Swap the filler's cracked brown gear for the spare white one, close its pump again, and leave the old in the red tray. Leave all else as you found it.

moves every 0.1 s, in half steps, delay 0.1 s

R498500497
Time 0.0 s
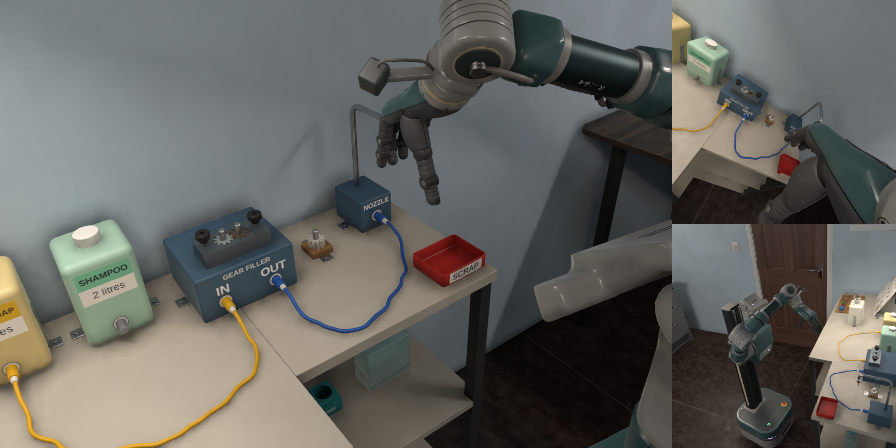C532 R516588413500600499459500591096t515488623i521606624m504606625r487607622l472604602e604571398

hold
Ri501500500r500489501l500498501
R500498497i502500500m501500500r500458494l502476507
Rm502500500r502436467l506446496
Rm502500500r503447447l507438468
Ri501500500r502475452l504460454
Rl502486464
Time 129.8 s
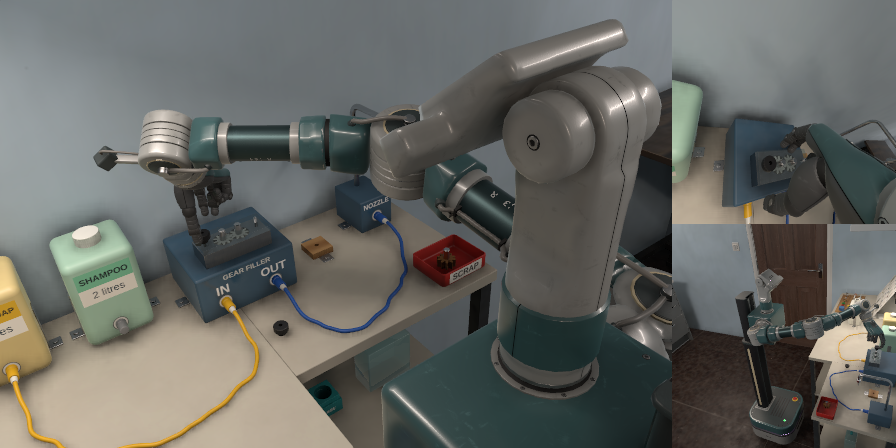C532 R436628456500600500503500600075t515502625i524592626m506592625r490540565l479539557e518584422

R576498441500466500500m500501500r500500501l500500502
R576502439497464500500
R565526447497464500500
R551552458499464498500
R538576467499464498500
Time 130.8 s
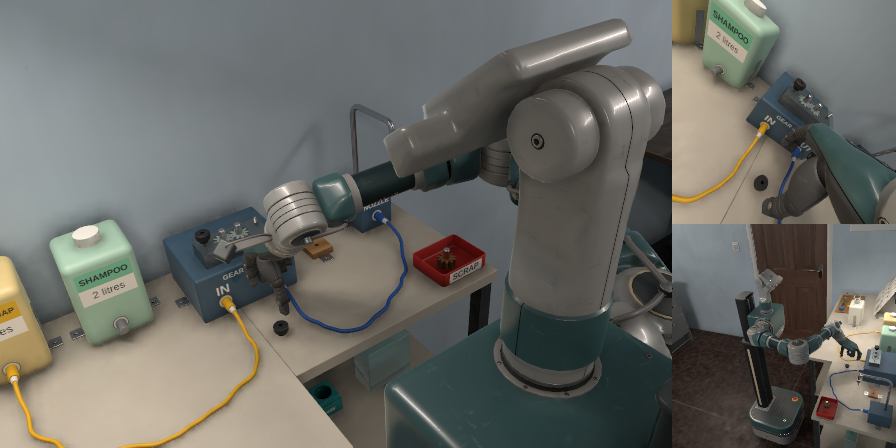C532 R462652437500600500444500583079t515500625i524594626m506594625r490540566l478539559e555592440

R507534490500486500500
R505522494500492500500
R502510496500496500500
hold
hold
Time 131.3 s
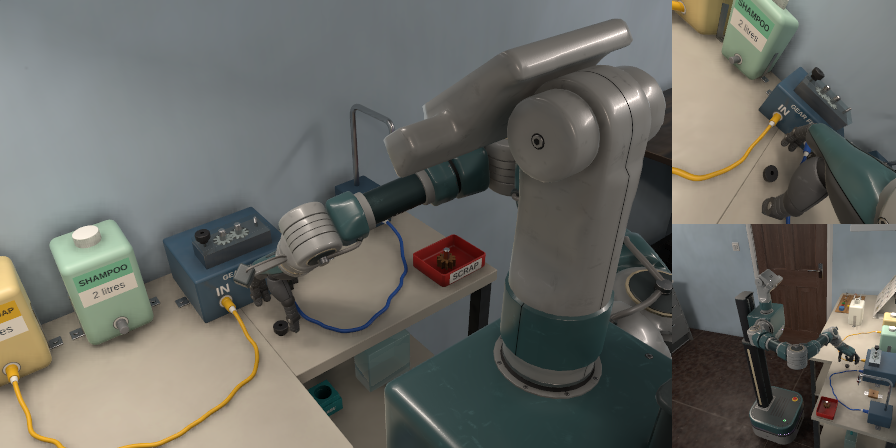C532 R464659435500600500437500578079t515500625i524594626m506594625r490540566l478539559e558597441

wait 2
R500512497t500504500i500496500m500495500
R500528497t500510500i500490500m500489500
R500534497t500511500i500489500m500488500
R500528497t500511500i500489500m500488500
R499522496t500510500i500488500m500488500
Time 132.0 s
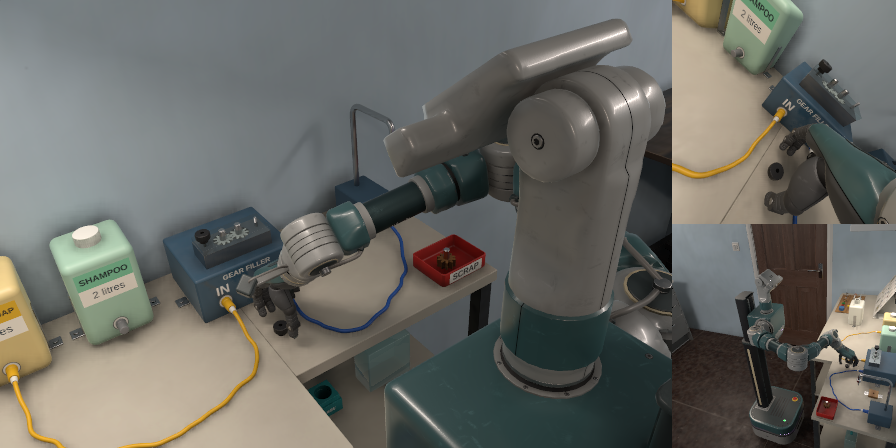C532 R464665436500600500437500578059t515509625i524584626m506583625r490540566l478539559e558600441

R499516496t500510500i500488500m500488500
R500510497t500509500i500488500m500488500
Rt500510500i500487500m500488500
Rt500510500i500488500m500489500
Rt500511500i500494500m500495500
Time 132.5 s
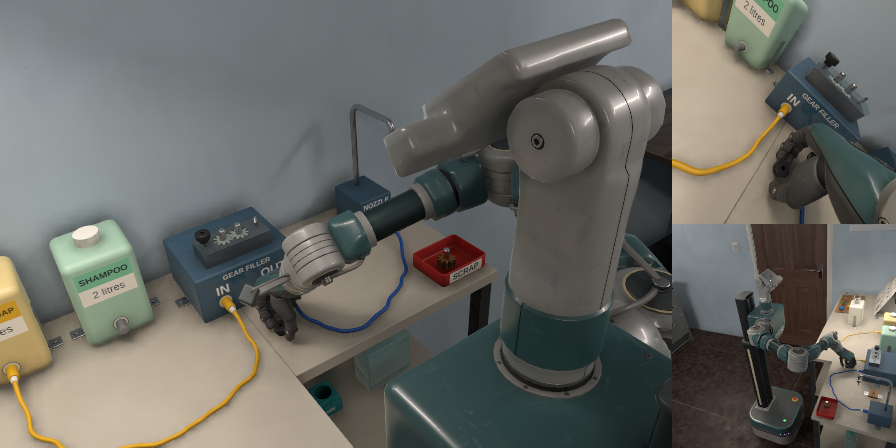C532 R464668435500600500437500578027t515523625i524566626m506565626r490540566l478539559e558602441

Rt500501499i500498499
Rt500506498i499496498m500496498r500500499l501500499
Rt501512496i499492497m500492496r500500497l501500497
Rt502516495i499491497m500491496
R499496498i499492498m500493497r500500497
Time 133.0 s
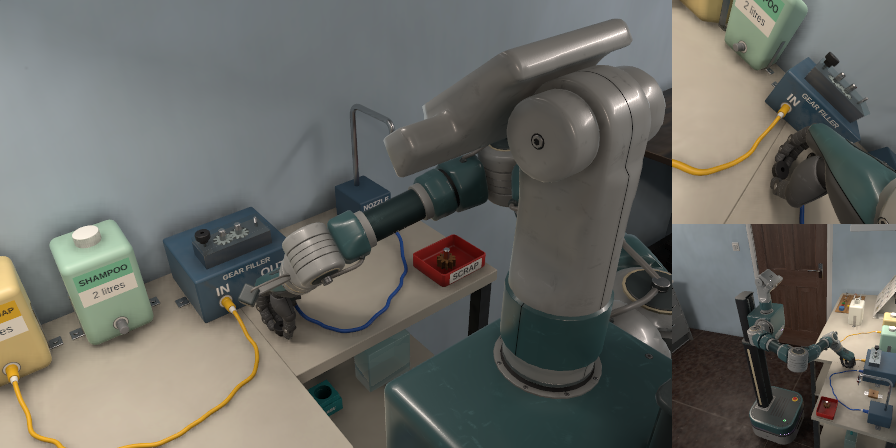C532 R464668435500600500437500578019t515527624i524561625m506561625r490540564l479539557e558602441

R498488497t501516495i498492498m500492497r500500497l501500498
R499480498l501501498
R498472504500498500500t501515496i498491497m499492497r500500497l500501498
R497462512500494500500r500500497l500500498
R492444523500492500500
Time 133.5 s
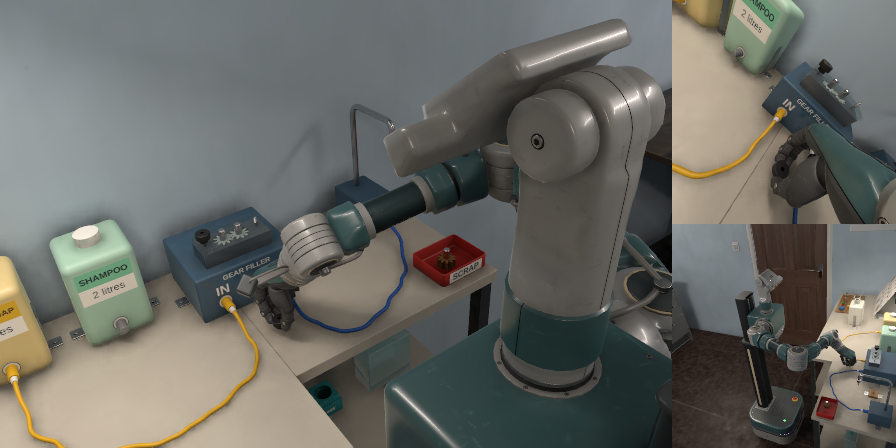C532 R463663436500600500436500577018t516528624i524561625m506561625r490540560l479540554e558600441

R490428530500490500500r500501497l500501498
R487412537500486500500
R487404539500484500500
R486400542500484500500
R486404545500484500500r499501499l500501499
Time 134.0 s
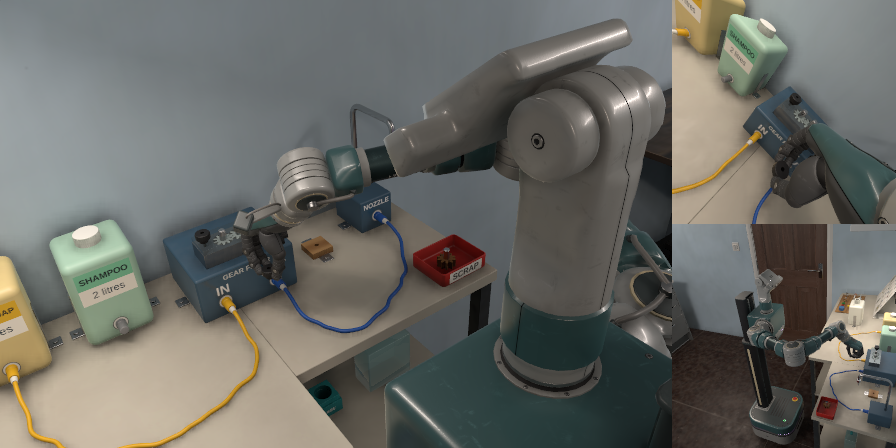C532 R461642446500600500428500569018t515528624i524561625m506561625r490541557l479541552e562591440

R481422559500482500500
R476446572501482502500
R475476581501484502500r500502499
R477498577502486499500
R482510563502490499500
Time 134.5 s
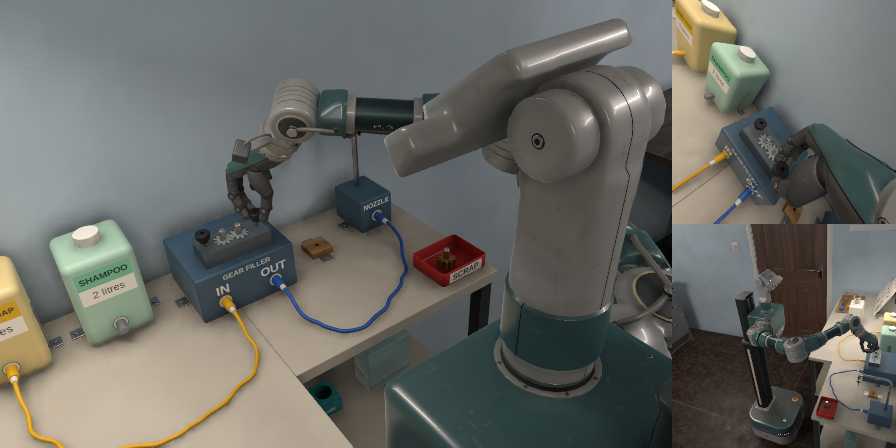C532 R455627465500600499418500557018t515528624i524561625m506561625r490542556l478542551e559588439

R486514545503492500500
R492516523501494502500
R498516507501496502500
hold
hold
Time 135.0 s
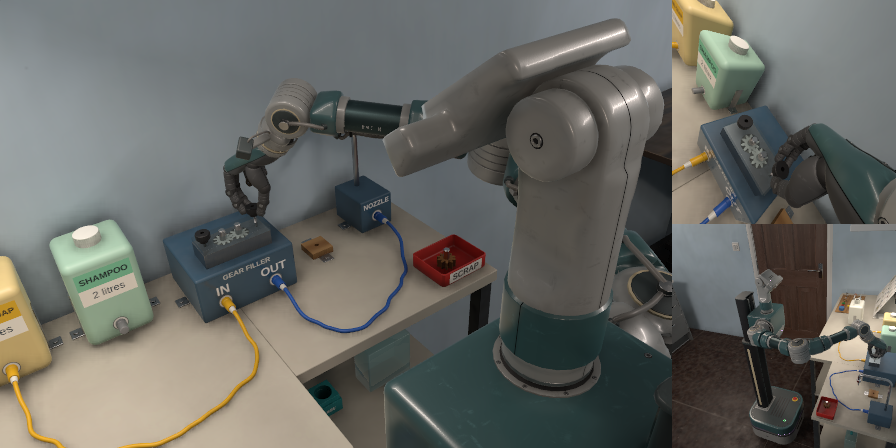C532 R453631473500600500414500552018t515528624i524561625m506561625r490543556l478542551e554592439

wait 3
R500500497
Rt500516496
R500502497
R499504498
R499506498
R499508496
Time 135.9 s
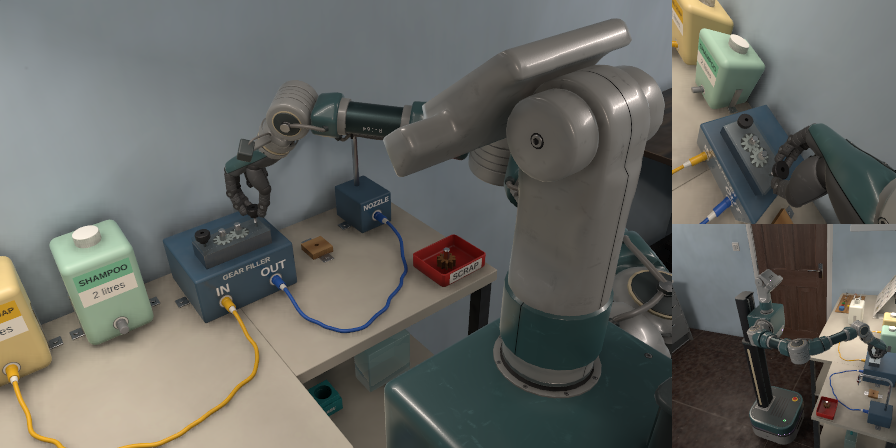C532 R453632473499600500415499552018t515528624i524561625m506561625r490543556l478542551e554592440

R499508496
R500508497
hold
hold
R499500496
